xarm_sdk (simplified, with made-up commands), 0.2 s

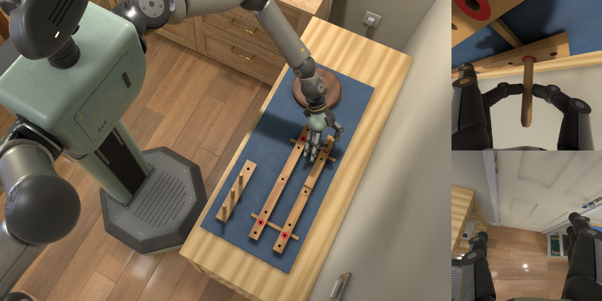R 445 -490 455, 74 -11 -66, 17 -92 34, 126, tips 0 -75 145, 23 74 147, 0 74 147, -23 74 147. L 642 387 81, 61 -36 -71, 50 86 -1, 10, tips 0 16 128, 23 -87 141, 0 -11 130, -23 -87 142. Base. Camera 614 -245 1417, -19 30 -93, 86 51 -1
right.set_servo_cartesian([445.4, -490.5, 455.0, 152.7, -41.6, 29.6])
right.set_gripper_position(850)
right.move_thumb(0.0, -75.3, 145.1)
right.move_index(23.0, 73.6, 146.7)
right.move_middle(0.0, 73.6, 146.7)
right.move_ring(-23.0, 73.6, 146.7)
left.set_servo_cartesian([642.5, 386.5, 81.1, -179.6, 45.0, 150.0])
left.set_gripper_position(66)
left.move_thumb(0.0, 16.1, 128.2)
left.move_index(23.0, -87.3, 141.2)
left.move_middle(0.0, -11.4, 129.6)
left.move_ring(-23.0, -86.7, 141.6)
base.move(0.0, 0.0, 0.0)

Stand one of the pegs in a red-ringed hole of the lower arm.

right.set_servo_cartesian([445.5, -490.5, 454.8, 152.7, -41.6, 29.6])
left.set_servo_cartesian([642.0, 387.2, 79.1, -179.6, 45.0, 149.5])
left.set_gripper_position(75)
left.move_thumb(0.0, 17.0, 128.3)
left.move_index(23.0, -88.5, 140.9)
left.move_middle(0.0, -12.3, 129.6)
left.move_ring(-23.0, -87.7, 141.3)
base.move(0.2, -0.2, 0.0)
